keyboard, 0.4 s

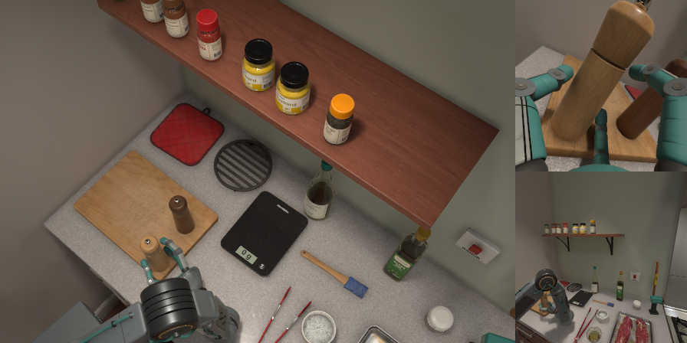R -270 1329 451, -67 -9 73, 74 0 68, 76, tips 0 -46 147, 40 23 147, -40 23 147. Camera 2341, -1 89 46, 100 1 0

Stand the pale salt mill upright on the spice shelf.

> x23 thumb 0 12 0 index -11 -7 0 middle 11 -7 0
